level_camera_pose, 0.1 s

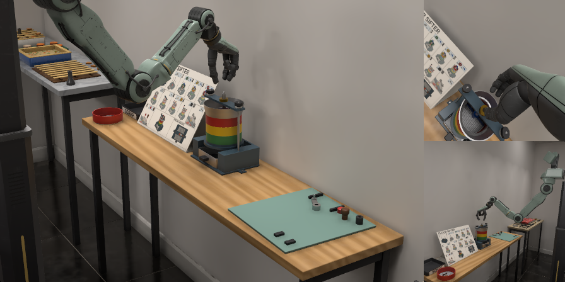R 33 646 2405, 1 100 -1, 67 0 74, 41, tips 20 26 148, 30 86 150, 8 86 150, -14 49 80. Base. Camera 966, 0 35 94, 100 0 0
R508661851501600499567500574041t500500500i500500500m500500500r500500500 B500500500

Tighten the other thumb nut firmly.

R511662848500600500539500592041m500501500
